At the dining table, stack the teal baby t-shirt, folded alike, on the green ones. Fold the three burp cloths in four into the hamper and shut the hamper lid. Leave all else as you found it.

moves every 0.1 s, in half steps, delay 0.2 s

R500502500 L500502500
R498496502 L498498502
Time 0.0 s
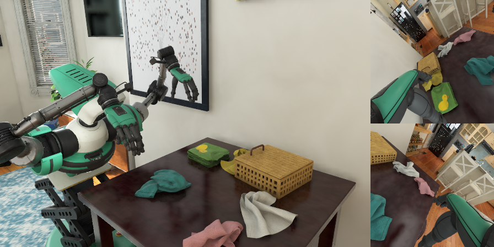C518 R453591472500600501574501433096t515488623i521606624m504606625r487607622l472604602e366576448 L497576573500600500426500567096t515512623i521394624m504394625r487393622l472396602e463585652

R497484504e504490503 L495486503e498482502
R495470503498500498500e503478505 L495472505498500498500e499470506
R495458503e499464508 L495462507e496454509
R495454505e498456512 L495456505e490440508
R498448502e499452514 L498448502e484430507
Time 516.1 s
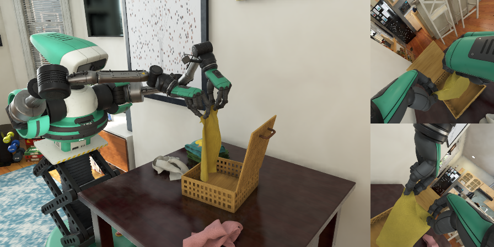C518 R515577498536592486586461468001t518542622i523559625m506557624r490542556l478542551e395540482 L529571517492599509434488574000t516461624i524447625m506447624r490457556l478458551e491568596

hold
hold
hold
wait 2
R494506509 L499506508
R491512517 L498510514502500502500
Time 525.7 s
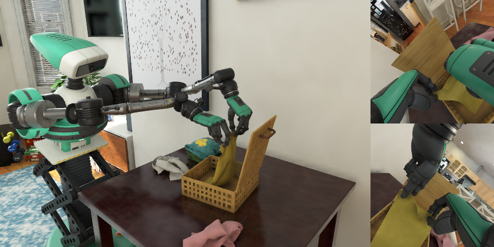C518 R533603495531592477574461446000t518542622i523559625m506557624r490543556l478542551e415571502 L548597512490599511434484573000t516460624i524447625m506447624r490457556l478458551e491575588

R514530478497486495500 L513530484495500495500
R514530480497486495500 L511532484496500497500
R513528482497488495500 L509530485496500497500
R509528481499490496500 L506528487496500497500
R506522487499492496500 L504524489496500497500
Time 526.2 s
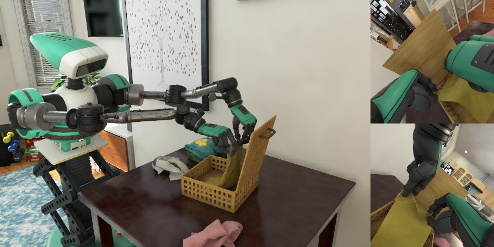C518 R538611489539590479579456458000t518542622i523559625m506557624r490543556l478542551e415576500 L553605507493599508433490574000t516460624i524447625m506447624r490457556l478458551e490578585

R504518489498494498500 L501518492
R503510494498496498500 L501510496498500498500
R500504500 L500504500
hold
hold
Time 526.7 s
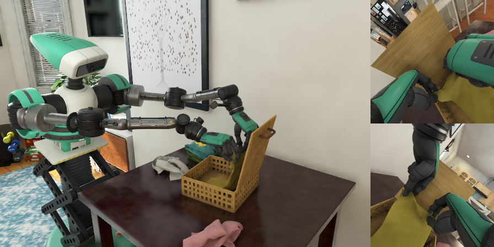C518 R540616486543588481581453464000t518542622i523559625m506557624r490543556l478542551e415580500 L554610504495600505433493574000t516460624i524447625m506447624r490457556l478458551e490581584

hold
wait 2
R500506498500498500500 L498506500498500502500
R501512496502496502500 L498512500496504501500
R501518494502494502500 L496516499491506503500
R501520494502492502500 L494518499489508504500
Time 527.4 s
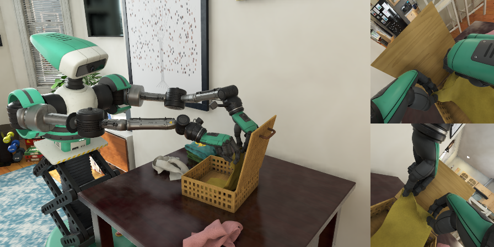C518 R540616486543588481581453465000t518542622i523559625m506557624r490543556l478542551e414580500 L554611504495600504434494575000t516460624i524447625m506447624r490457556l478458551e490581585

R499522494502490502500 L494522499489508504500
R497522493502490502500 L494524497489510504500
R495520493501492504500 L492524499489508504500e502510521
R495518495501494504500 L488522500489506502500e504512525
R492514501501496504500 L485520505489506502500
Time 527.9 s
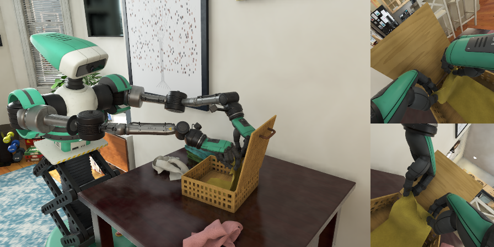C518 R540621485542590486585456470000t518542622i523559625m506557624r490543556l478542551e414582500 L553616504492600496439498579000t516460624i524447625m506447624r490457556l478458551e490586588

R489512502503496507500 L482518509489506502500
R485512503503498507500 L480518511489504502500
R485512505503498507500 L476518512491504503500
R483512505501498506500 L476516512491504503500
R482512507501498506500 L476518512491506503500
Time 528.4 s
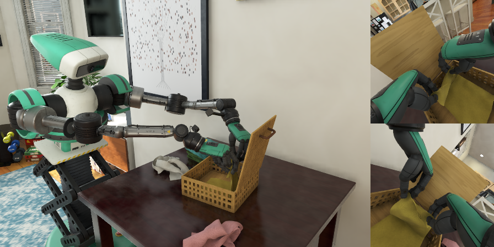C518 R537625485537592489588461473000t518542622i523559625m506557624r490543556l478542551e413584496 L548621505490599486444506583000t516460624i524447625m506447624r490457556l478458551e490591597

R483512505503498507500 L476518512492504501500
R485512505503498507500 L477518512492502501500
R485512505503500509500 L478520510494502501500
R485512505503500509500 L480522509
R485512505503500509500 L480520509498500500500
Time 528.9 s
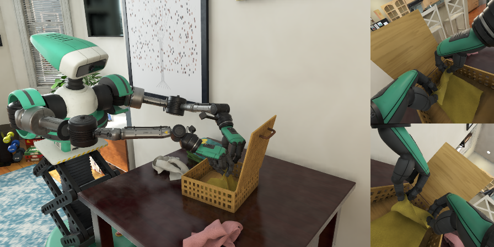C518 R533628486533594491590466474000t518542622i523558625m506557624r490543556l478542551e410584490 L542625507489597480446511584000t516460624i524447626m506447624r490457556l478458551e489596607

R485512505503500507500 L480520509496500499500
R485512505503500507500 L480520509
R485512505501500508500 L478520508496502499500
R485512505501500508500 L480520509496502499500
R484514507503500507500 L480522511
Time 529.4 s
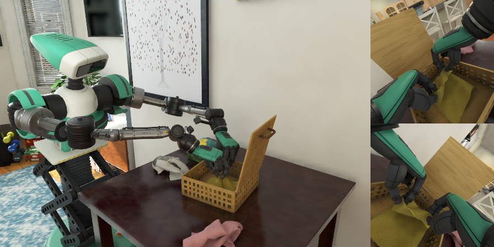C518 R528631488525597494593474473000t518542622i523558625m506557624r490543556l478542551e409584487 L536631509489597477447514584000t516460624i524447626m506447624r490457556l478458551e488598613

R485516505503500507500 L480522509498500500500
R487514506501500506500 L481522507
R487514506501500504500 L482520507498500500500
R487514506501500504500 L486518508
R491512504 L489516506
